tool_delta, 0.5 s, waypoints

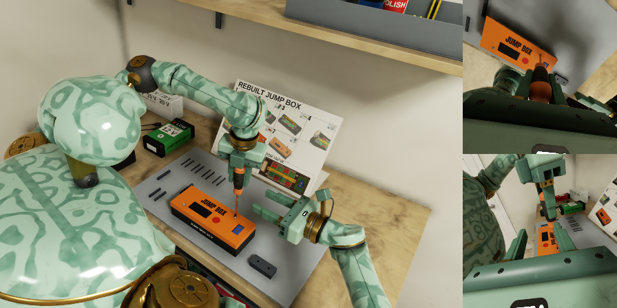R 109 582 569, -80 6 59, 60 1 80, 50. L 50 580 646, -1 100 5, 94 3 -34, 29. Base. Camera 804, 3 61 79, 100 -5 0

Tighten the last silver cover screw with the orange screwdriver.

R500501500500500500500 L498494504497501602471 B500500500
